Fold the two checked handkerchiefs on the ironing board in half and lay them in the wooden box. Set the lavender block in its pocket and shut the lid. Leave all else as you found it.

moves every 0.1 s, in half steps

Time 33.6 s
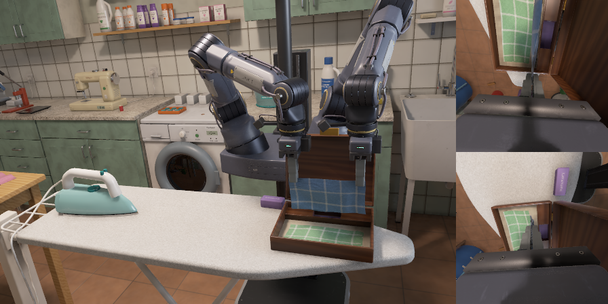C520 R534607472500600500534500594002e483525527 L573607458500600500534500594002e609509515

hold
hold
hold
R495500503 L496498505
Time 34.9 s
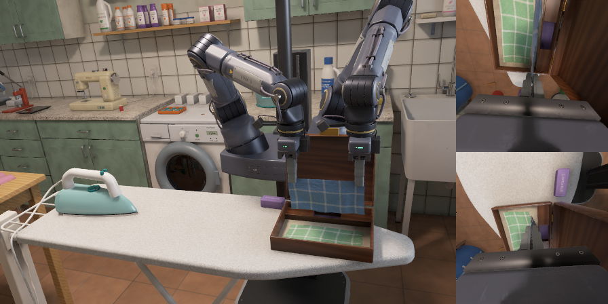C520 R534609472500600500534500594002e483525527 L573608458500600500534500594002e609509514

R494570490 L494568490
R490560476 L490558476
R484550465 L486550464
R481542460 L484542461
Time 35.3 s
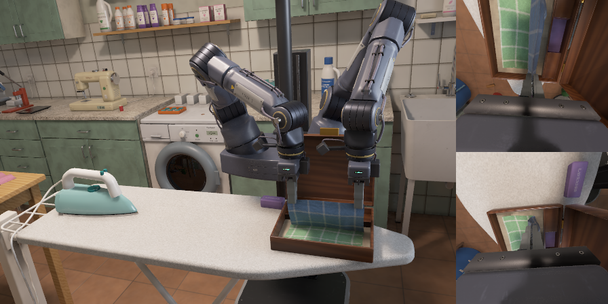C520 R532622467500600500534500594002e484532521 L571622453500600500534500594002e606515504

R481538460 L483538459
R485540463 L484538461
R486540464 L485538463
R484542465 L484540465
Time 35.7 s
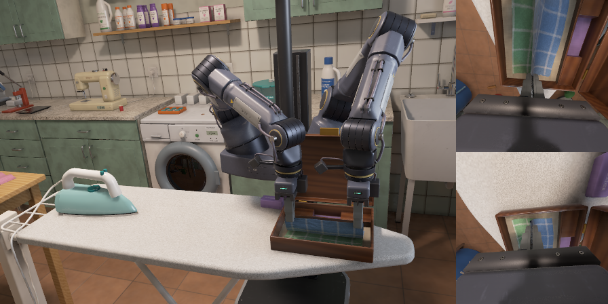C520 R529630459500600500534500594002e485540516 L568630445500600500534500594002e603522496

R484542465 L485540467
R486538469500500500514 L487536470498500501514
R491520482 L491522482
L496506493
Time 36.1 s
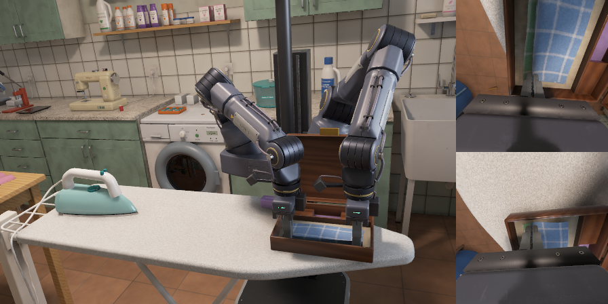C520 R526638452500600501534499594004e487548512 L566638438500600500534500594002e600529489

hold
hold
hold
hold
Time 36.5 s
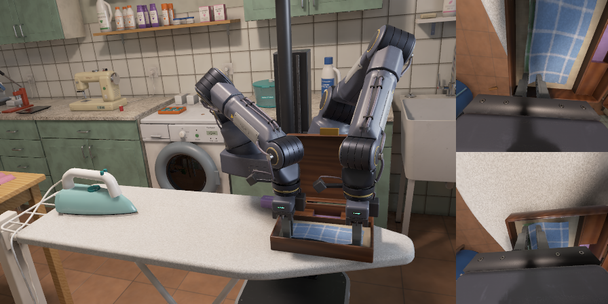C520 R526637452500600501534500594016e487548513 L565637438500600500534500594016e600529489

hold
hold
R497468502 L499466503
R491440505 L499434503500500500540
R477424523 L499410503500498500540
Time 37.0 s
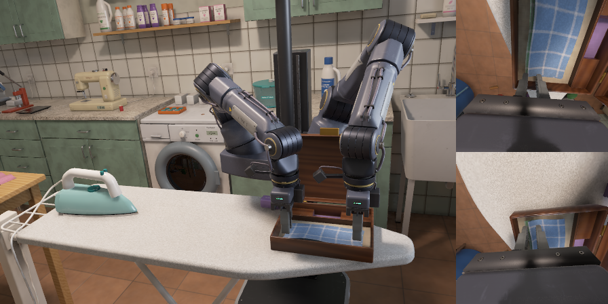C520 R526630453500600500534500594016e486545514 L566629438500600500534500594016e601526492

R461434549500500500540 L503408505500494500540
R449450570500500500540 L510396508500480500540
R447466590500500500540e433436556 L516384516500464500540
R451484601500500500540 L521380523500456500527
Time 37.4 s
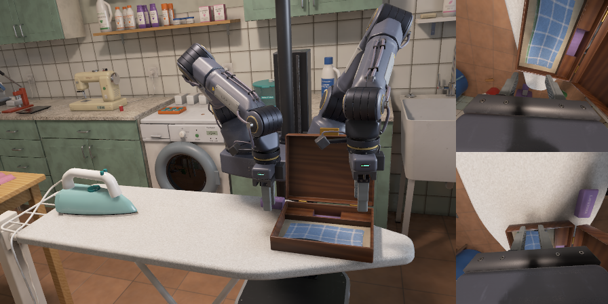C520 R515621467500600500534500594033e475531524 L568607440500600499517501599064e603517501

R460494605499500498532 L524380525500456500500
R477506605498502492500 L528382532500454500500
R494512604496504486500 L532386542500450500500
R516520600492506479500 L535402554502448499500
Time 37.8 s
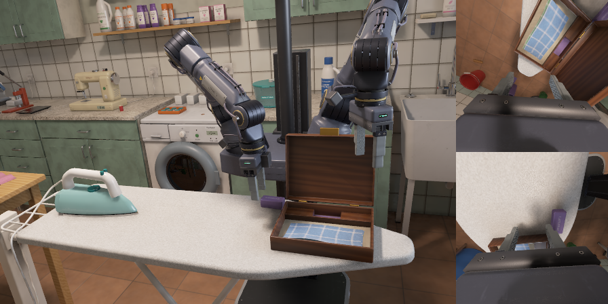C520 R512622488507600497536501593057e465521537 L574583447500600499483501598076e606507515

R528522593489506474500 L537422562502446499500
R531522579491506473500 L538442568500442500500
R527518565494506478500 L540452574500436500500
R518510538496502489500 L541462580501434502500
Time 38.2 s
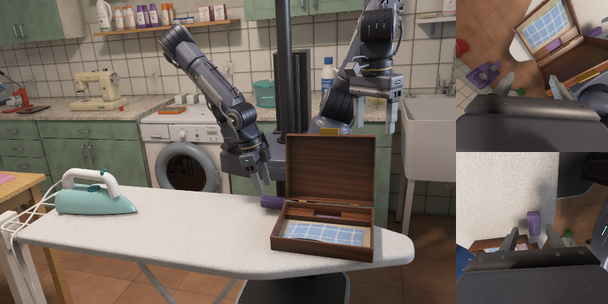C520 R517627503523597490540500592057e460516545 L582572461500600499443501582076e611502532

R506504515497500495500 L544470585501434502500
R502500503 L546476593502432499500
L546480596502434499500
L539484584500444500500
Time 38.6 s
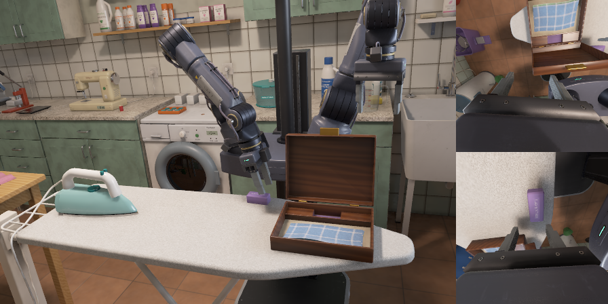C520 R518627504524597489540500592057e460516546 L591567480500600499412500548076e616500551

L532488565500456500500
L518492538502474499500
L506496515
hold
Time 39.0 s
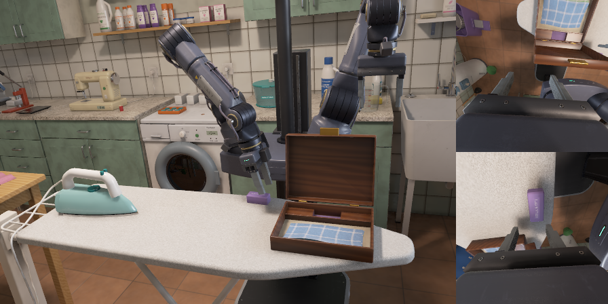C520 R517627504524597489540500592057e459516546 L594566486500600500406500534076e618500561

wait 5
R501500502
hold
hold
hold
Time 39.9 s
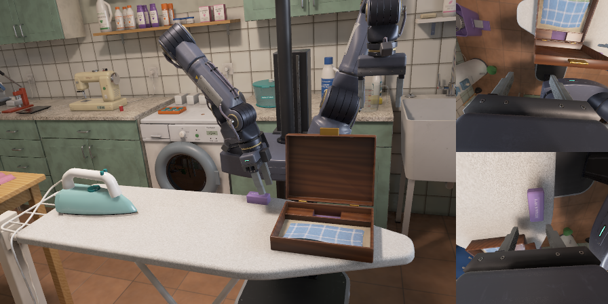C520 R518627504524597489540500592057e460516545 L594566486500600500406500534076e618500561

R498500504500478504531
R496500509498454508500
R493502511497438511500
R491502512494436510500
